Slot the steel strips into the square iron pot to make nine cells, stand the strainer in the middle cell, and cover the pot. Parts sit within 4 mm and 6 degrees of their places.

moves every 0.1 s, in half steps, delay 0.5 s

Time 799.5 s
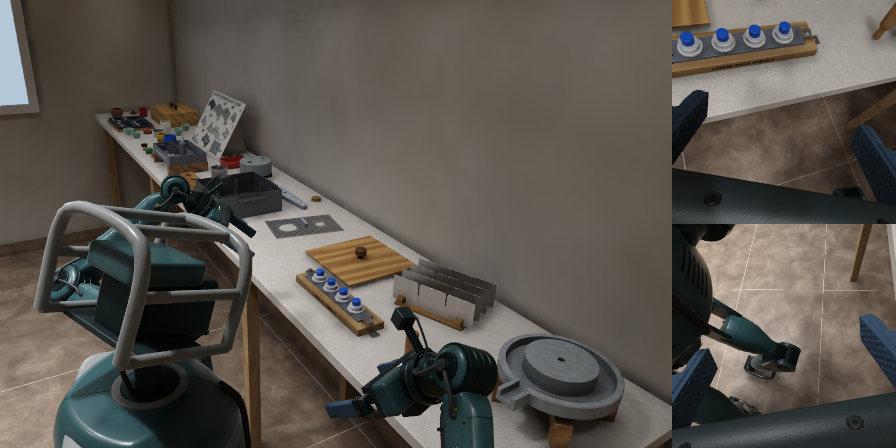C523 R515641419443562555567496574110e540654331 L459641542575565508511501401110e368651505

hold
R500496500 L500496500
R500484500e500484500 L500484500e500484500
R500470500e500470500 L500470500e500468500
R500458500e500458500 L500458500e500458500
R500450500e501452502 L500450500e503454503
R500452500e500454503 L500452500e503456503
R500454500e501458502 L500456500e501458502
R500460500e500462500 L500460500e500462500
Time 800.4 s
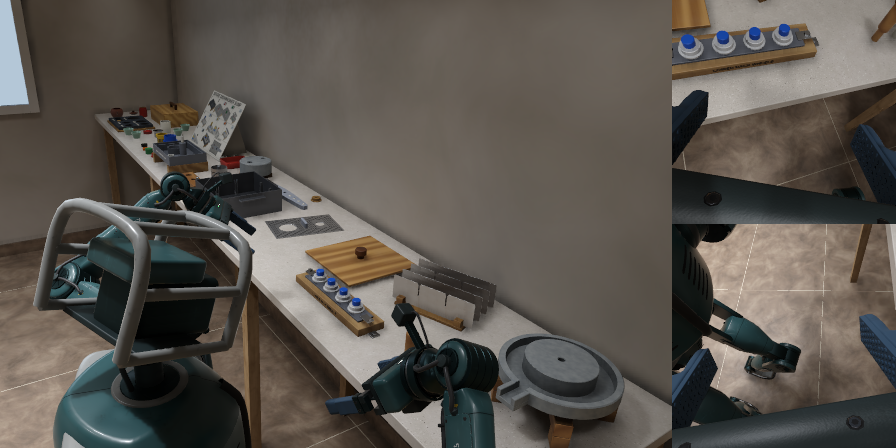C523 R515637419443562555567496574110e540651331 L459637542575565508511501401110e368648505

R500468500e500468500 L500468500e500468500
R500470500e499470498 L500470500e499470498
R500470500e500470500 L500470500e500468500
R500464500e500464500 L500464500e500464500
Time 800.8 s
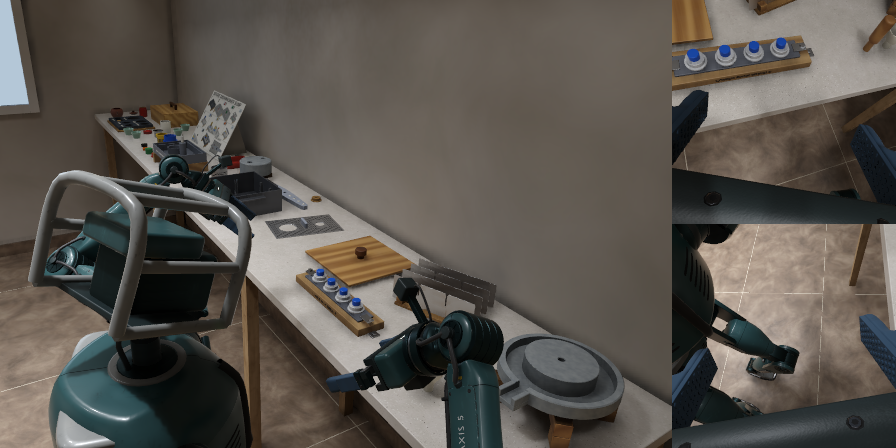C523 R515627419443562555567496574110e540641331 L459627542575565508511501401110e368638506

R500460500e500460500 L502460499e500460500
R500464500e500462500 L500462500e499462498
R500468500e500466500 L500468500e499466498
R500474500e499472498 L500474500e499472498
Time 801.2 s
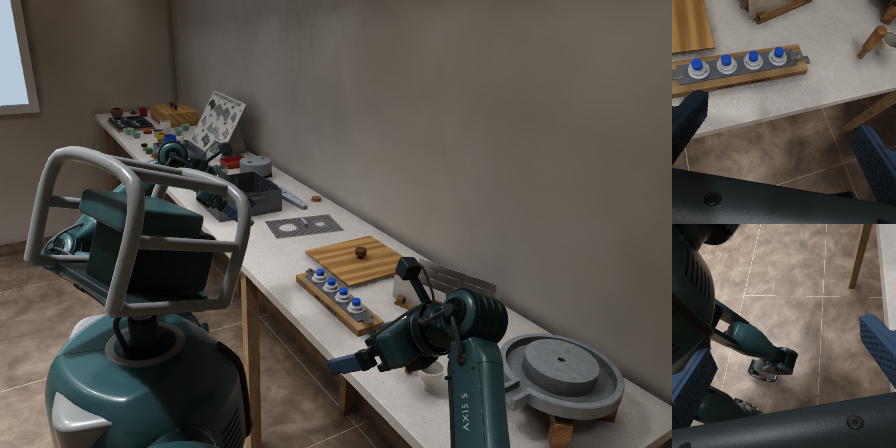C523 R515620419443562555567496574110e540634331 L458620542575565509511501401110e368631506

R500484500e499480496 L500486500e496478495
hold
L500500500
hold
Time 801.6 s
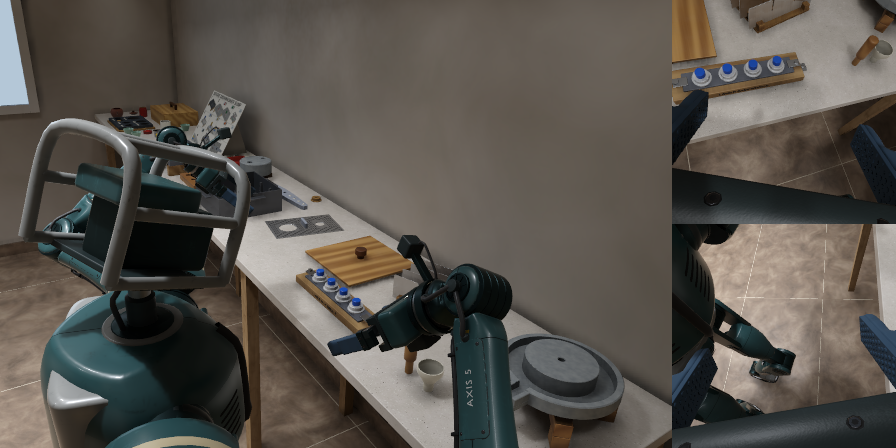C523 R515612419443562555567496574110e540626331 L459612542575565508511501401110e368623506

hold
hold
B500501500
B500503499
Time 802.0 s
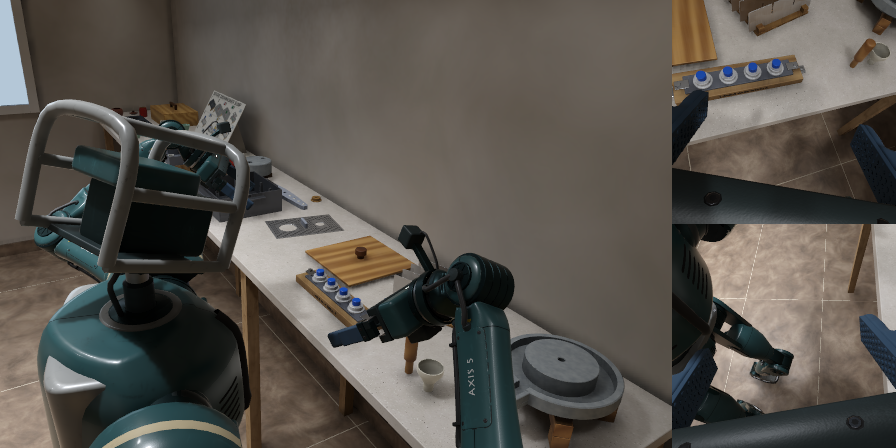C523 R515611419443562555567496574110e540624330 L459610542575565508511501401110e368620505

B501506499
B501508499
B501511498
B502514497
B502517497
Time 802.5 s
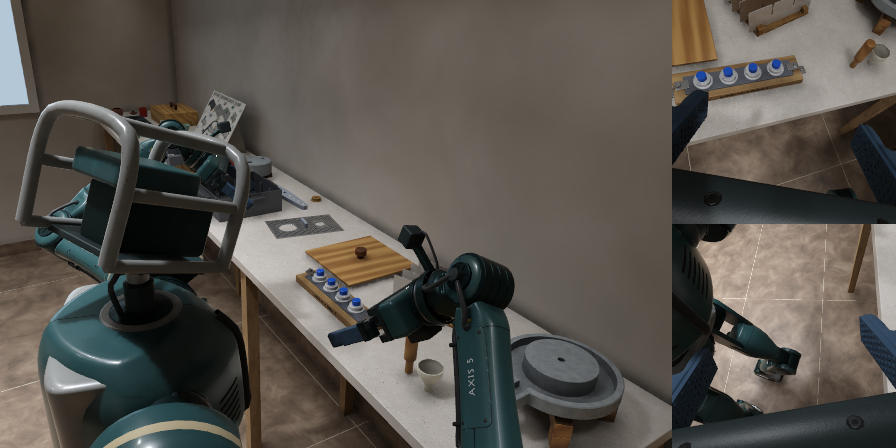C523 R515610419443562555567496574110e540624331 L459610542575565508511501401110e368620506

B503519497
B503521496
B503523495
B503526495
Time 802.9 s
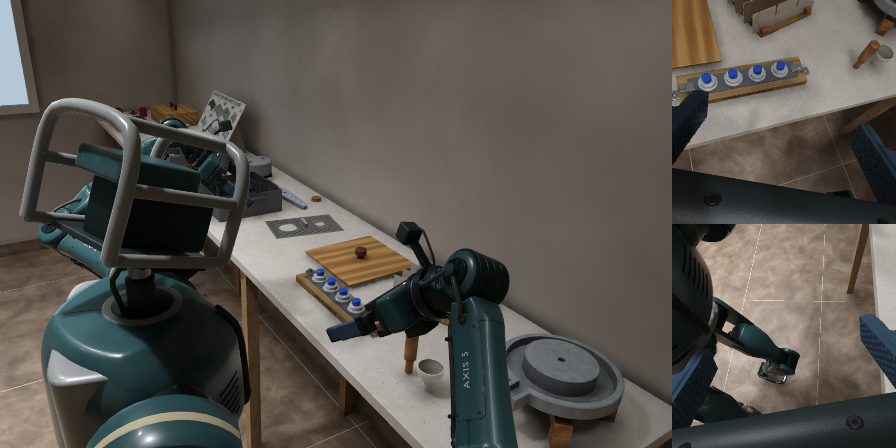C523 R514610423444562555568496574110e538624335 L459610547575565508510501401110e368620510

B503528495
B504530495
B504531494
B504533494
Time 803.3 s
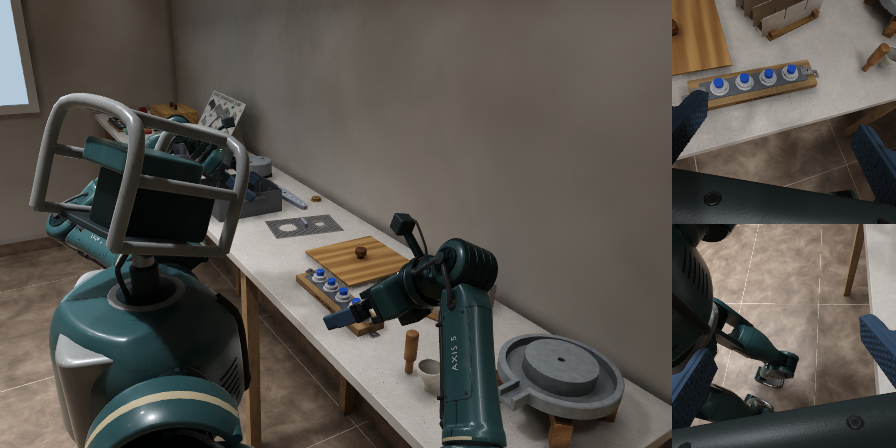C523 R513610431444562556568496573110e536624342 L459610555575565507509501400110e368620520

B504535494
B505536493
B505537493
B505538493
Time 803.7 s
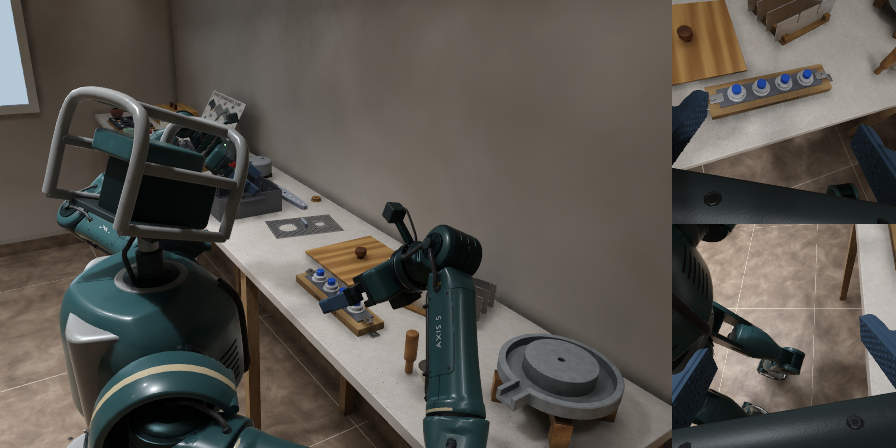C523 R512610442445562557570496572110e533624353 L459610568576565506507501400110e367620534

B505540493
B505540492
B505540492
B505540493
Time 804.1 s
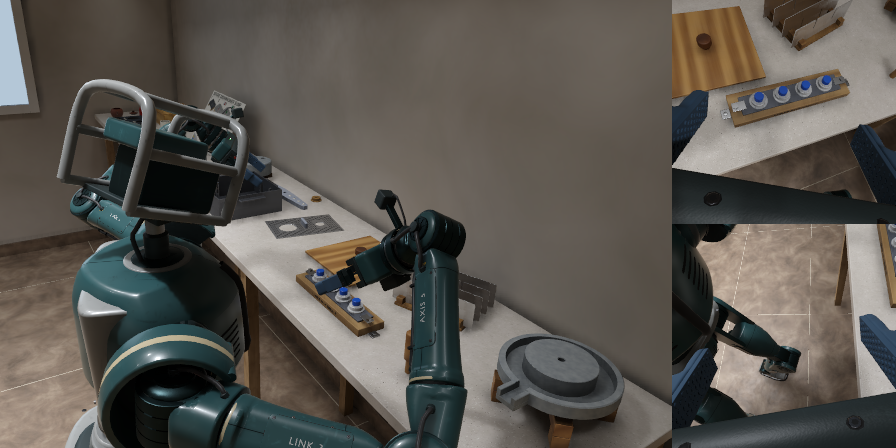C523 R510610456446562558571496570110e529624367 L460610582576565504505501400110e367620550

B505540493
B505540493
B505540492
B505539492
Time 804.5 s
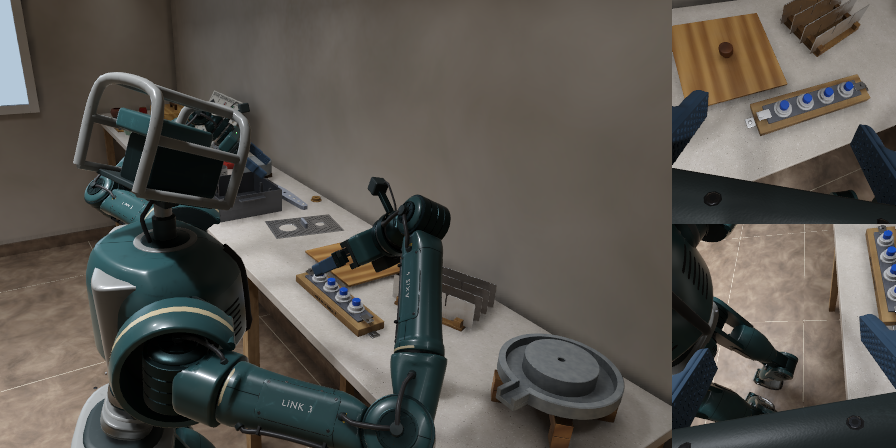C523 R508610471448562559573496569110e526624382 L461610599576565503503501400110e368620569

B505538493
B505538493
B505537493
B505536493
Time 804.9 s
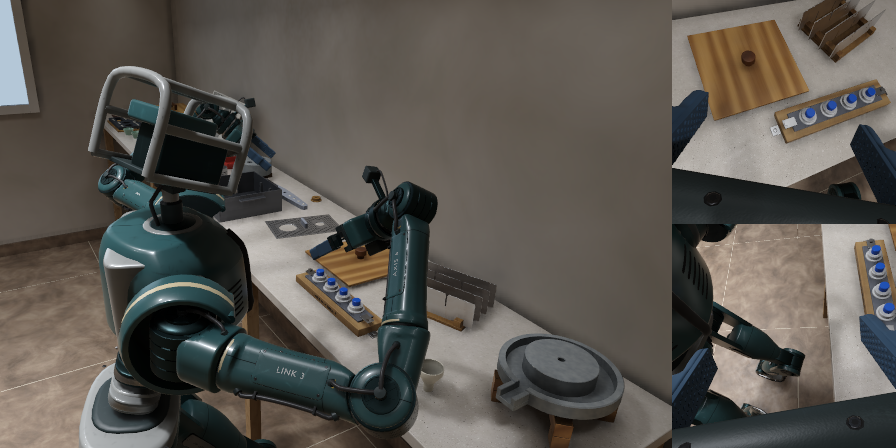C523 R507610487449562560574496567110e522624397 L462610616576565501501501400110e369620588

B504535494
B504533494
B504531494
B504529495
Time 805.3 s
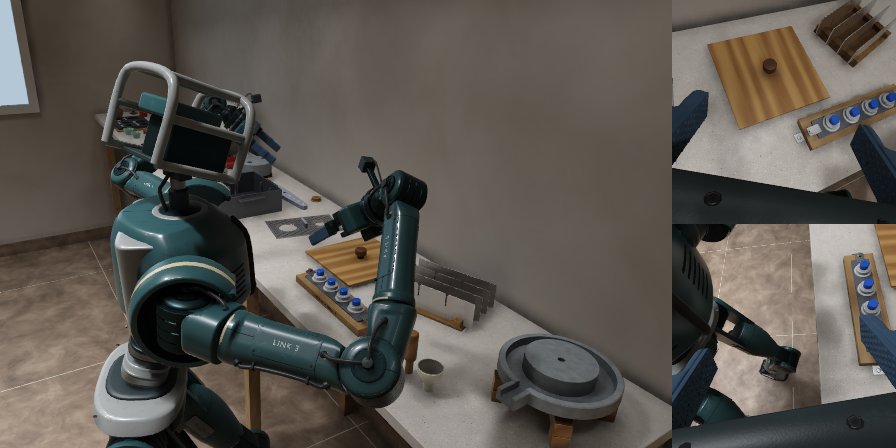C523 R506610502450562561576496565110e519624411 L464610631576565499499501400110e370620605

B503527495
B503526495
B503524496
B503521497
